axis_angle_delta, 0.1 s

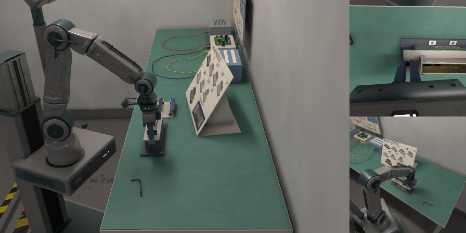R 435 99 85, 1 0 -100, -48 88 0, 9. Base. Camera 1124 -1031 909, -40 78 -49, 90 43 -5

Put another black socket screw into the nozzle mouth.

position: 0.0 0.0 -0.1; gripper: 2.4
base: 0.0 0.0 0.0
